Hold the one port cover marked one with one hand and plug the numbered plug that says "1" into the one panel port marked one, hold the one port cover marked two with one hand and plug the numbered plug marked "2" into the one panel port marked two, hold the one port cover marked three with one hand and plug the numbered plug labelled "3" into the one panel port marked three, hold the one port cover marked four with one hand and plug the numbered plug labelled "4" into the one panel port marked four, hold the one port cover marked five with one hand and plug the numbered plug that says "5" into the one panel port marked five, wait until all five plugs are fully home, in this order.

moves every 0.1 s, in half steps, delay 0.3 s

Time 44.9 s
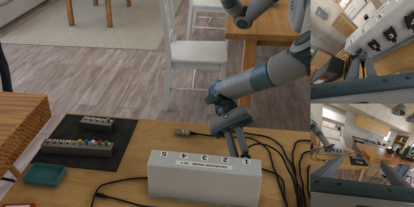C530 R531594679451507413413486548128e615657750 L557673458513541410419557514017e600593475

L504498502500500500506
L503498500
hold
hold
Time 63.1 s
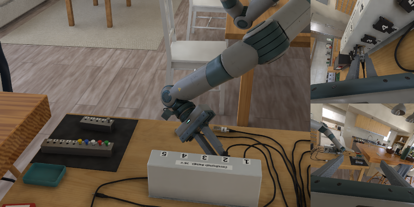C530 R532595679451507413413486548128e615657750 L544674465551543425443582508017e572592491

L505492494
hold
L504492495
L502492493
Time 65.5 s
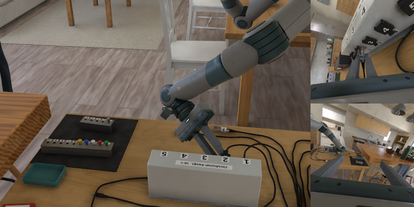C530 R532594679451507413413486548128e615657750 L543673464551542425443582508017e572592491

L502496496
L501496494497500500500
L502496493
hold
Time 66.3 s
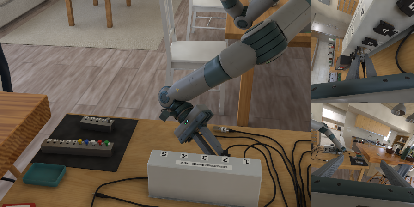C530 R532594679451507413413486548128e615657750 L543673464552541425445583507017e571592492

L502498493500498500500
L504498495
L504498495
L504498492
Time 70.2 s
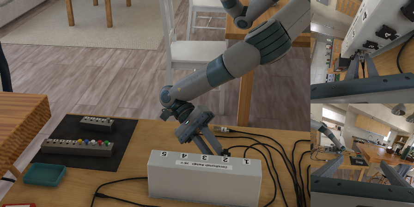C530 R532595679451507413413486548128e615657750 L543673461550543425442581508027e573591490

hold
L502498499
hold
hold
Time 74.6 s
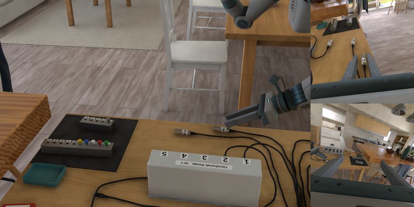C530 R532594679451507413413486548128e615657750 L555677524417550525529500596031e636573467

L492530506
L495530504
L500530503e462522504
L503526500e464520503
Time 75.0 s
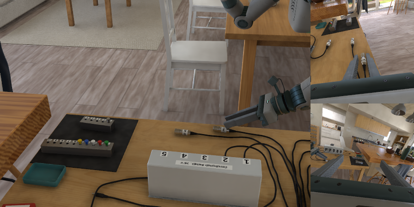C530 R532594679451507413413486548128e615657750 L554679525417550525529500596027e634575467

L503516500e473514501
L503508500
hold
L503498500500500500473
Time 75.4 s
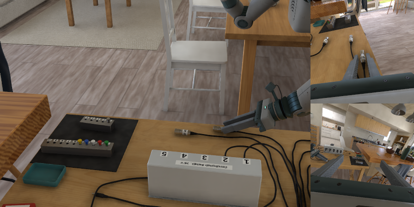C530 R532594679451507413413486548128e615657750 L553685525417550526530500596027e627578467

hold
hold
hold
hold
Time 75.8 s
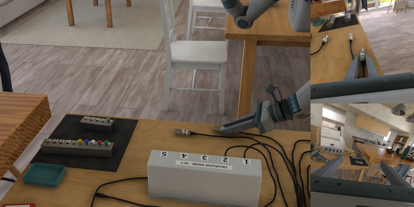C530 R532594679451507413413486548128e615656750 L553686525417550526530500596018e626579468

hold
L501478502500498500500
L498460497500494500500
L487452480498478501500
L473456462500462503500
L461464444500446503500
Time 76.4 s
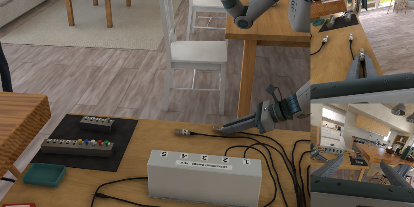C530 R532594679451507413413486548128e615656750 L553685525417550525529500596017e626579468

L456472433501434504500
L456476428498428504500
L458478424498426504500
L461480424498426501500
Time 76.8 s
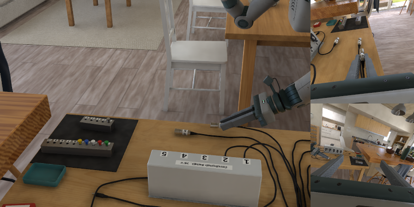C530 R532594679451507413413486548128e615656750 L549678519413549509510500599017e629576467

L463482427498426501500
L465486429498426501500
L465490429498426501500
L466494430498426501500
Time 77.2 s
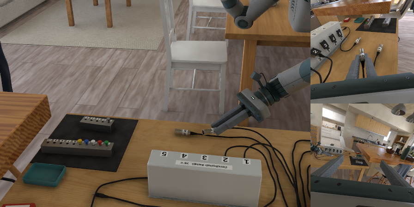C530 R532594679451507413413486548128e615656750 L541674506417548472468500595017e620583469

L467496432498424501500
L470500432498424501500
L470500435498424501500
L472506441498428501500
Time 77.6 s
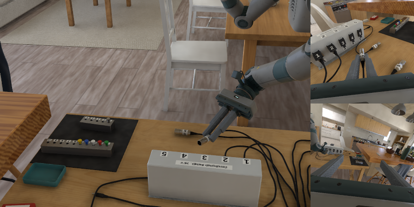C530 R532594679451507413413486548128e615656750 L534673493437547439430500572017e606590473

L475510448498432501500
L481520462498440501500
L486528473496448501500
L492534486496460501500e440536547
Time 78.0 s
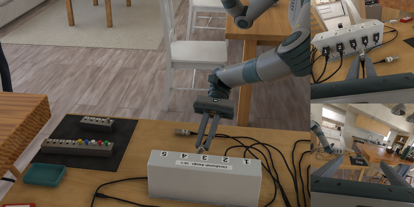C530 R532594679451507413413486548128e615656750 L528673481470547417406500534017e591596479

L497534492494468502500e448532543
L499522498
L501510502498490501500
hold
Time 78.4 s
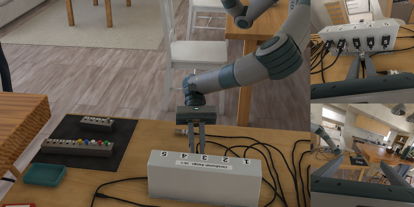C530 R532595679451507413413486548128e615657750 L525679475499545411400500501017e580602488

hold
hold
L503502490
L504504479
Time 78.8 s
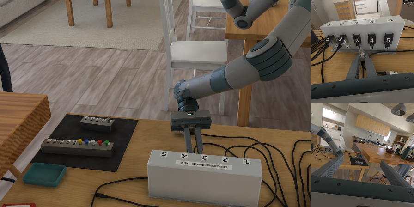C530 R532594679451507413413486548128e615657750 L525682474507544410400499492017e576604491

L505504474
L503502475
L502498480
L503496485
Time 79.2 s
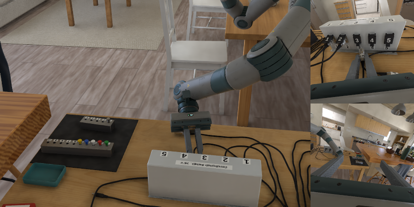C530 R532595679451507413413486548128e615657750 L525682473507544410400499492017e576604491

L504492492
L506488498
L506488505500504500500
L510488510500506500500
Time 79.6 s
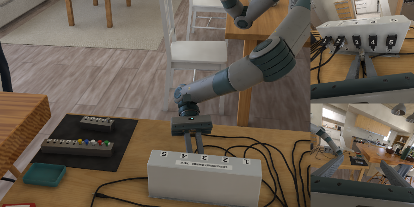C530 R532594679451507413413486548128e615657750 L525683469507544410400500492017e577604489

L513490510500510500500
L516488511497510500500
L515486513497512500500
L512484516500516500500
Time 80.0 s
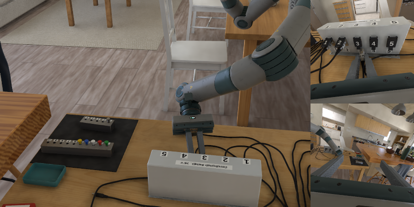C530 R532594679451507413413486548128e615657750 L526682469505544410400500494017e579603488

L511478514502518499500
L509472511504518499500
L509468508504518499500
L508466507507516499500
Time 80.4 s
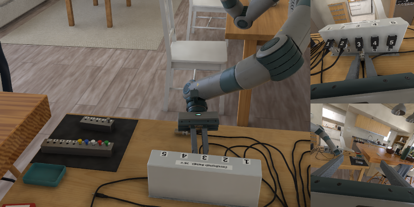C530 R532594679451507413413486548128e615657750 L528680471498543410400500502017e582601486

L505466504507514499500
L502466499507510499500
L500476490
L499490486
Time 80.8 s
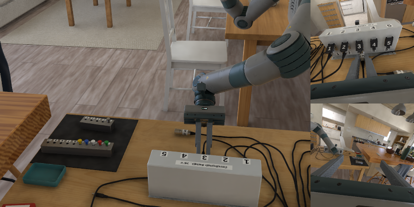C530 R532594679451507413413486548128e615657750 L529675473488546412401500513017e588597481

L499504486500502500500
L499516488
L500522490500502497500
L499524493499500493500
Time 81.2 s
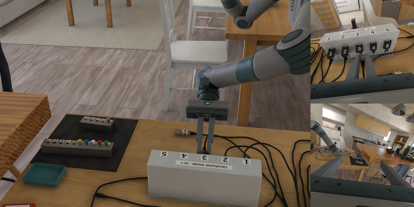C530 R532594679451507413413486548128e615657750 L529671471485549414402500518017e592594479

L501514494500500490500
L501502494499500488500
L506488495497500490500
L510480497498500491500
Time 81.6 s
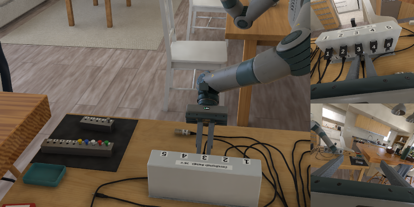C530 R532594679451507413413486548128e615657750 L529675469485550415402502518017e592595479

L513480497497500490500
L510486500499500488500
L507490499496500485500
L504492502496500485500
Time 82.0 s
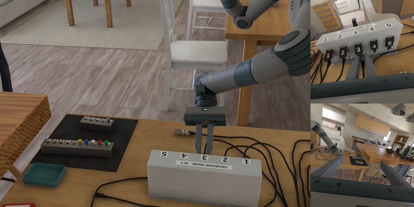C530 R532594679451507413413486548128e615657750 L529675468488550414402508518017e591595479

L503494500496500488500
hold
hold
hold
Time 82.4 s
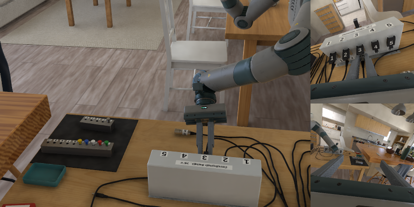C530 R532594679451507413413486548128e615657750 L530673468492549413403517518017e590595480

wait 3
L502496503
hold
hold
L501496502
L502494499
L500494497
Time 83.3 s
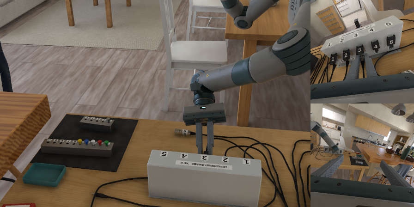C530 R532594679451507413413486548128e615657750 L530673468494548413404520518017e590595480

L501496494
L501496492
L501498489
L499498486
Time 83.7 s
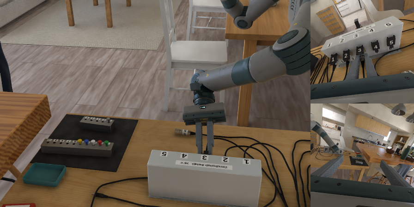C530 R532594679451507413413486548128e615657750 L530673468494549413404520518017e590595480

L498498484
hold
hold
L499498493
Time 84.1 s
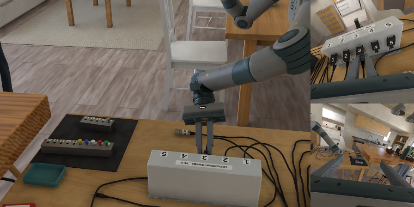C530 R532594680451507413413486548128e615657750 L530673468494549413404520518017e590594480

L503498500
hold
L503498500
hold
hold
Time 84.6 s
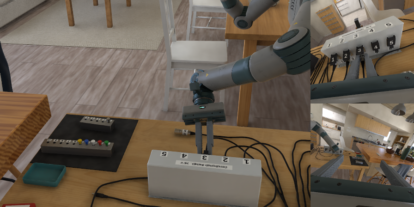C530 R532595679451507413413486548128e615657750 L530673468494549413404520518017e590595480

R504498502 L503496498
L502496496
hold
hold
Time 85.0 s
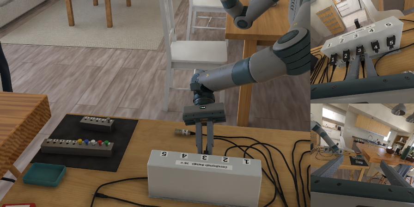C530 R532594679451507413413486548128e615657750 L530673468493549413404520518017e590595480

L501498494
L501496494
hold
R501498502 L504498495
hold
L502496493
R503498500 L501494494
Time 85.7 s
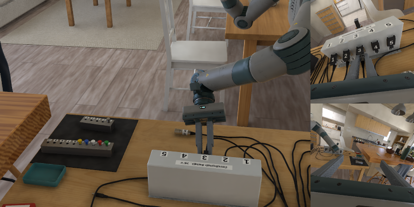C530 R532594679451507413413486548128e615657750 L530673468494549413404520518017e590595480

hold
L501496494
L498498494
hold
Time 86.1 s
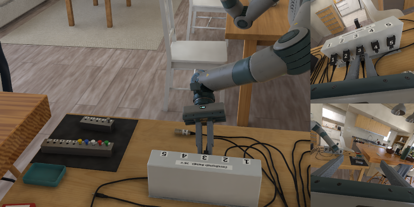C530 R532594680451507413413486548128e615657750 L530673468494549413404520518017e590595480

L501500494498500501500
hold
L501502494
hold
L505500494
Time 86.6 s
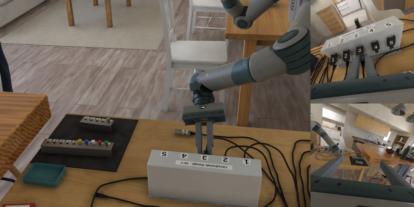C530 R532594680451507413413486548128e615657750 L530673468494549413404520518017e590595480

hold
L505498494
L504496495
L503496498
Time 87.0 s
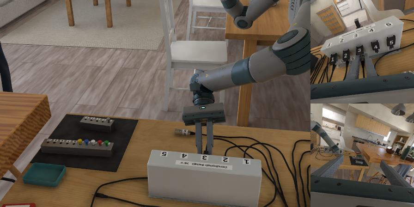C530 R532594680451507413413486548128e615657750 L530673468494549413404520518017e590595480

L502496496
hold
R503498500 L501496494
L502498493
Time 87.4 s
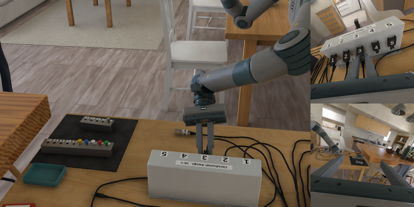C530 R532594679451507413413486548128e615657750 L530673467493549413404519518017e590595479

L502498493498502501500
L502498493
L501498492500500500500
hold
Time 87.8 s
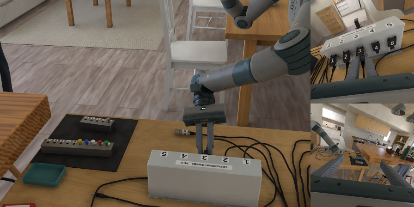C530 R532594679451507413413486548128e615657750 L530673466494549413404520518017e590594479

L501498492
hold
L502498493
hold
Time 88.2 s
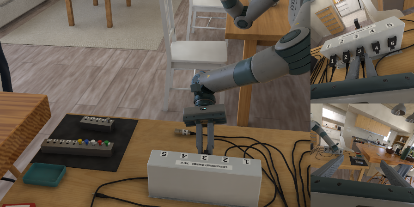C530 R532594679451507413413486548128e615657750 L530673466493549413404519519017e591594479

L501496492
hold
L501496492498500501500
L501498492
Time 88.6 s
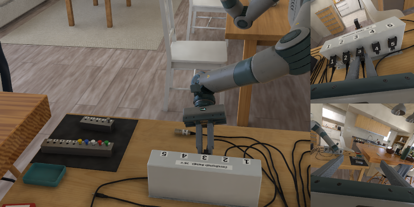C530 R532594679451507413413486548128e615657750 L530673465493549413404519519017e591594479

L501498489
L501498489500500500500
hold
L501498492500498500500
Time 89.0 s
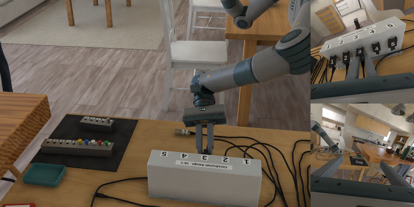C530 R532594679451507413413486548128e615657750 L530673465493549413404519518017e591594479

hold
L502498499500500500500
hold
hold
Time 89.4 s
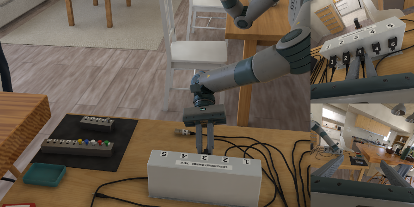C530 R532594680451507413413486548128e615657750 L530673465494550414404519518017e591594479

hold
hold
L501498489
L502496480
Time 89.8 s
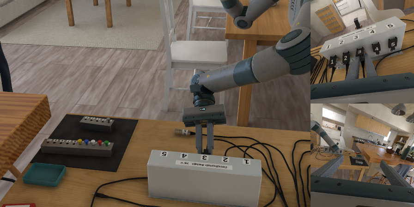C530 R532594679451507413413486548128e615657750 L530673465494550414404519518017e591594479

L501496472497500500500
L501494466
L500494467
R502498496 L502494476
L502496483
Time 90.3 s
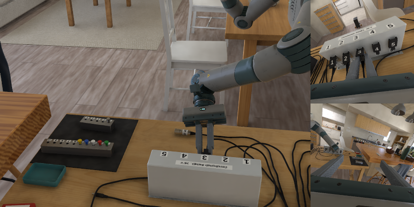C530 R532594680451507413413486548128e615657750 L530673464494551414404520519017e592594479

L501496492
L502496493
hold
R503498500 L504496492
hold
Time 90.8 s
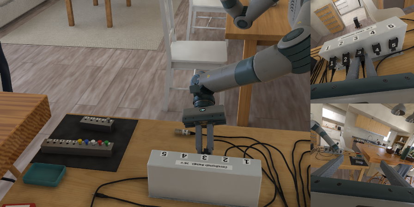C530 R532594680451507413413486548128e615657750 L529673464494551414404520519017e592594479

hold
L503498498
L504498505
hold
L505498506498500501510
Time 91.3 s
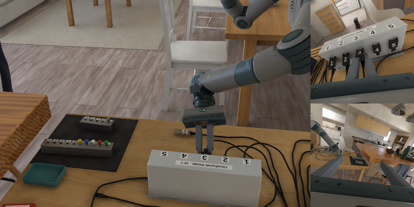C530 R531594679451507413413486548128e615657750 L529673464494550414404520519017e592594479

L502498503500500500506
L503498500
hold
hold
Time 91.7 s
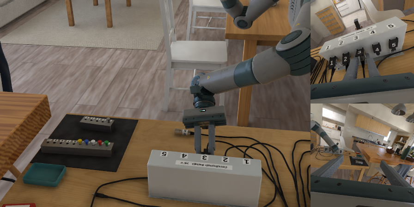C530 R531594679451507413413486548128e615657750 L530673464493549413404520518027e591594479

hold
hold
hold
L505496519
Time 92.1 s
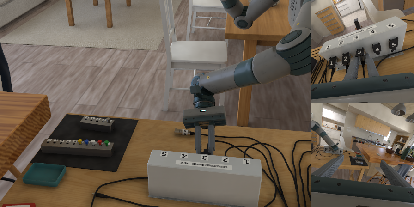C530 R532594679451507413413486548128e615657750 L530673464493549413404520518023e591594479

L508494537
L504482550501504502500
L498472550501510504503
L482468545503528508500
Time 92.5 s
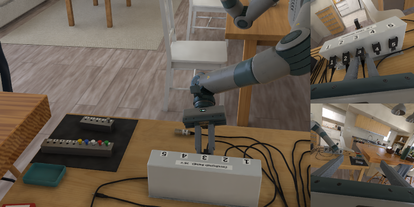C530 R532594679451507413413486548128e615657750 L530673465493549413404520519023e591594479

L468472540507546512500
L459478535509560515503
L454484536511566517504
L454490536509570515500
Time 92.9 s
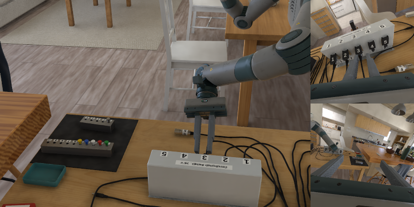C530 R531594679451507413413486548128e615657750 L528669473483550415406516529026e591594479

L454496536510572513500
L455504533507574509500
L456514532506574505500
L458522530506574501500
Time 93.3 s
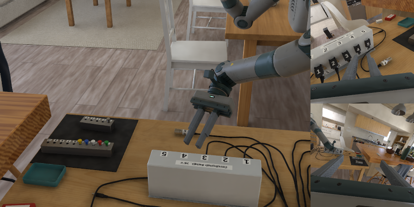C530 R532594679451507413413486548128e615657750 L520667479448551432423506564030e603589473

L461528528504574499500
L464532525503574498500
L470534523502570496500
L479528519502558496500
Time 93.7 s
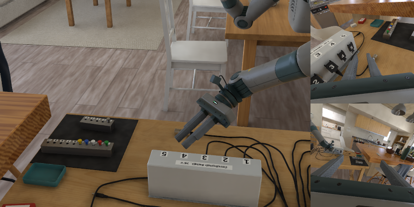C530 R532594679451507413413486548128e615657750 L511670485423552463457501590030e616583469

L487522513502542496500
L495512506502524496500
L500504503500512497500
hold
